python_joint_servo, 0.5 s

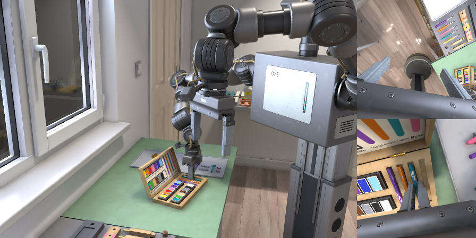R joints 43 72 -92 126 -56 -37 10, 241 -409 32, 0 0 -100, -85 -53 0, 8. L joints 129 10 -128 75 -72 44 149, 598 178 457, 0 0 -100, 0 -100 0, 110. Torso joints 806. Base. Camera 1089 809 756, -51 -81 -29, -85 53 2
right.servo_j([0.743, 1.265, -1.597, 2.200, -0.970, -0.647, 0.179])
right.gripper.move(0.008)
left.servo_j([2.243, 0.176, -2.232, 1.310, -1.257, 0.768, 2.601])
left.gripper.move(0.110)
torso.move(0.806)
base.move(0.000, 0.000, 0.000)

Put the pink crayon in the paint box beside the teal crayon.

right.servo_j([0.768, 1.288, -1.587, 2.242, -1.016, -0.635, 0.234])
right.gripper.move(0.012)
left.servo_j([2.244, 0.177, -2.232, 1.311, -1.257, 0.767, 2.602])
